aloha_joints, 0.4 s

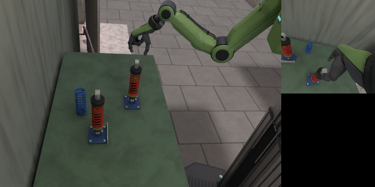R joints 23 1 98 -88 11, 581 -156 345, -7 10 -99, 98 -16 -8, 33, tips 15 14 124, 15 80 126, 7 44 74, -10 40 66. Torso joints 926. Base. Camera 436 772 916, 9 -75 -66, -97 -21 11
[0.398, 0.014, 1.704, -1.533, 0.195, 0.34, 0.015, 0.014, 0.124, 0.015, 0.080, 0.126, 0.007, 0.044, 0.074, -0.010, 0.040, 0.066, 0.926, 0.000, 0.000, 0.000]

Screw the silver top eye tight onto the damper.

[0.505, -0.036, 1.529, -1.628, -0.463, 0.34, 0.015, 0.014, 0.124, 0.015, 0.080, 0.126, 0.007, 0.044, 0.073, -0.010, 0.040, 0.066, 0.926, 0.000, 0.000, 0.000]
